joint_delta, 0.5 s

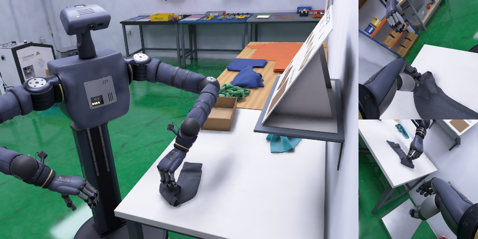R joints 69 80 -86 115 110 -36 -42, 452 -259 907, 9 15 -98, 49 85 17, 52, tips 15 13 125, 21 80 125, 4 80 125, -13 81 122, -27 83 109. L joints 71 37 -87 96 -82 52 140, 493 48 859, 0 -2 -100, -1 100 -2, 0, tips 14 -42 124, 22 -50 125, 4 -50 126, -13 -47 122, -28 -49 109. Torso joints 682. Base. Camera 1333 -475 1575, -74 52 -42, 60 79 -8

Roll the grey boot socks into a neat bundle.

R500500500500500500501499t500500500i500500500m500500500r500500500l500500500 L394546604485665451298500t501488496i499507497m501505497r500499499l500500500 B500500500
